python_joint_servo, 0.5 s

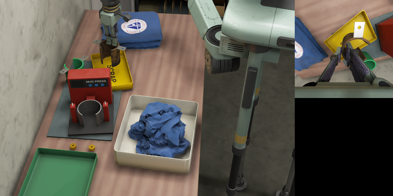R joints 62 106 -73 104 -70 102 -126, 682 -56 167, 0 0 -100, 13 99 0, 12. Torso joints 500. Base. Camera 31 1442 1354, 24 -69 -68, -95 -30 -2
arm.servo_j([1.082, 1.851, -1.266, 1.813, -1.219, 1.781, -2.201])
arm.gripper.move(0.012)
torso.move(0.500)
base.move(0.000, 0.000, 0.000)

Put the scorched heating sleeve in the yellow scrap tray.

arm.servo_j([1.094, 1.820, -1.305, 1.849, -1.254, 1.745, -2.154])
arm.gripper.move(0.000)
